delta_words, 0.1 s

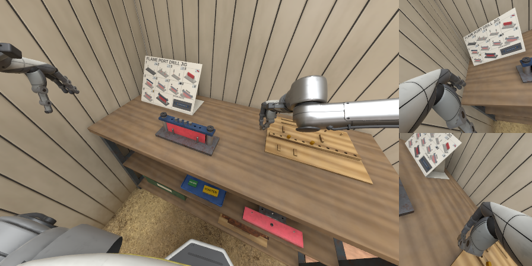R 277 378 444, 0 100 0, -3 0 100, 3, tips 16 35 134, 18 62 135, 7 48 68, -11 46 61. L -459 227 401, 0 100 0, 12 0 -99, 104, tips 9 10 133, 25 -112 135, 6 -113 135, -11 -113 131. Base. Camera 511, 0 69 72, 100 0 0

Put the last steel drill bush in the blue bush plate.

R left 57 up 7 away 4 ccw 2 close 3t501510497i502490497m500500501r500499500 L right 0 B500500500
